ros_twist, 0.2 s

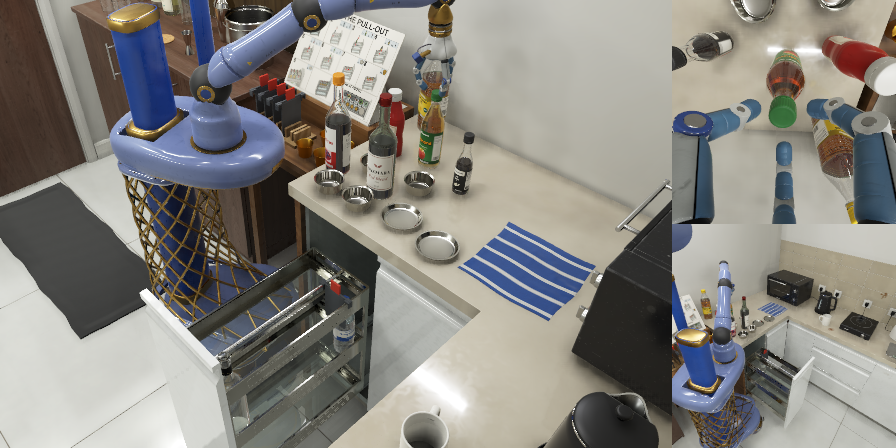R 602 280 734, 6 4 -100, -65 76 -1, 51, tips 0 -34 146, 29 17 146, -29 17 147. Base. Camera 980 -1163 1480, -33 69 -65, 90 43 1

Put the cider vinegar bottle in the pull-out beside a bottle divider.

twist: {linear: {x: 0.010, y: -0.007, z: -0.063}, angular: {x: 0.00, y: 0.00, z: 0.00}}
gripper: {position: 0.034}
thumb: {thumb_x: 0.000, thumb_y: 0.046, thumb_z: 0.000}
index: {index_x: -0.038, index_y: -0.023, index_z: 0.000}
middle: {middle_x: 0.038, middle_y: -0.023, middle_z: 0.000}
cmd_vel: {linear: {x: 0.000, y: 0.000}, angular: {z: 0.00}}
